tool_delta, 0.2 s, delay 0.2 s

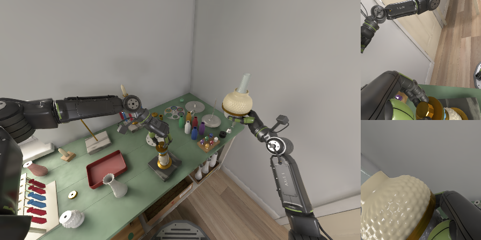R 259 376 452, -82 11 57, 57 0 82, 72, tips 14 5 124, 23 92 125, 5 93 125, -10 43 56, -22 41 51. L -89 462 332, 0 100 -1, -98 0 21, 20, tips 15 -29 124, 24 -64 126, 6 -65 126, -10 -41 56, -22 -42 51. Base. Head 1 43. Camera 667, 0 68 73, 100 0 0

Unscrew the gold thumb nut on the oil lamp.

R502500500500500500485t506556483i497470497m501469494r499499500l500500500 L499500499501500439485t502489497i499506498m500505498r499498499l500501501 B500500500 E500500
